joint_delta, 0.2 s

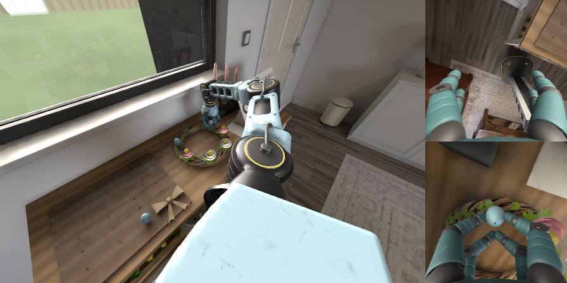R joints 94 90 -111 65 -83 74 -27, 349 -666 61, 0 -2 -100, -100 -2 0, 22, tips 19 -20 129, 19 18 130, -19 3 130, -19 -6 130. L joints 119 81 -92 126 -71 108 -42, 344 308 282, 0 0 -100, 0 -100 0, 112, tips 19 66 131, 19 -66 131, -19 -66 131, -19 66 131. Torso joints 699. Base. Head -67 45. Camera 82 -72 582, 28 -65 -71, -92 -39 0

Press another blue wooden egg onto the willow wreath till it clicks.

R506504509502498517498485t500523490i500463478m500468475r500533475 L501499501499501501500500 B500500500
